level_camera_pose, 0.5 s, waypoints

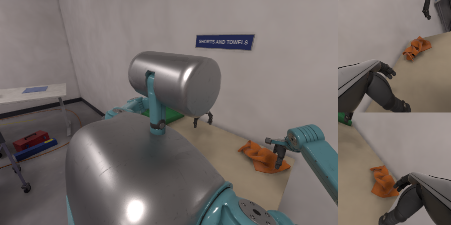R 471 444 508, 4 100 8, 50 -8 86, 80, tips 15 -1 125, 21 94 125, 4 95 126. L 205 435 779, 8 100 3, -94 9 -33, 80, tips 15 1 124, 22 -94 126, 4 -94 125. Base. Camera 1438, 1 42 91, 100 -2 0
R618611377504600508550492586080t500500500i500500500m500500500 L551609445508600503406509467080t500500500i500500500m500500500 B500500500

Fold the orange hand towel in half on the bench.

Rt500501500 B507479499
